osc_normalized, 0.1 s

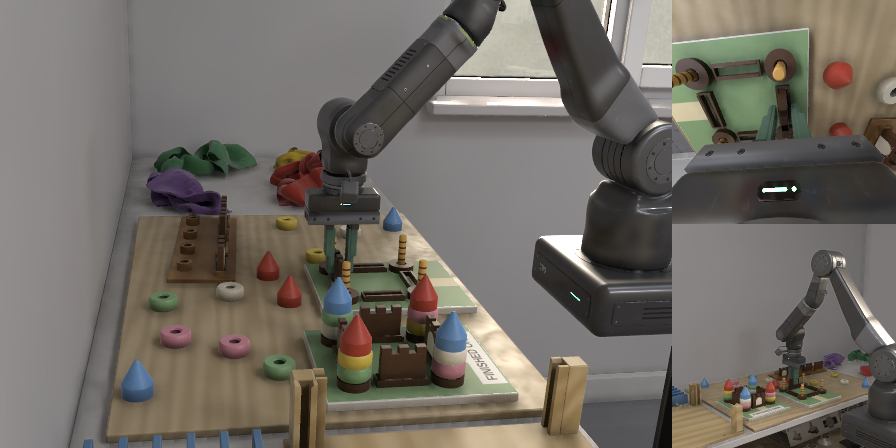R 554 1 881, 0 0 -100, 100 0 0, 20. Base. Camera 796 1190 1339, -18 -93 -31, -98 18 4

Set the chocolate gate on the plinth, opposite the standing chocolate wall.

[0.001, 0.000, 0.069, 0.000, 0.000, 0.000, 0.64, 0.000, 0.000, 0.000]
